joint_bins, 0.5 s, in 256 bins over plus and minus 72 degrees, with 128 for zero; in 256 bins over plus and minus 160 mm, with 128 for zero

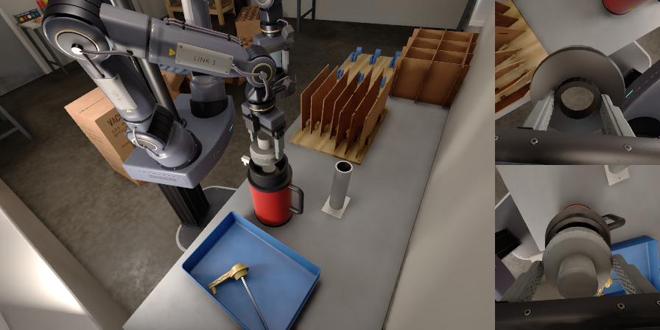R joints -2 15 14 111 -26 63 -26, 392 -174 1068, 0 -1 -100, 83 -56 1, 91. L joints -73 19 -52 104 -4 71 149, 364 94 1138, 0 0 -100, -81 -58 0, 58. Torso joints 573. Base. Camera 548 -658 1536, -29 62 -72, 95 28 -14

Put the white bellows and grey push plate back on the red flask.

128 129 128 129 127 126 129 205 128 128 128 128 128 128 128 111 128 128 128 128
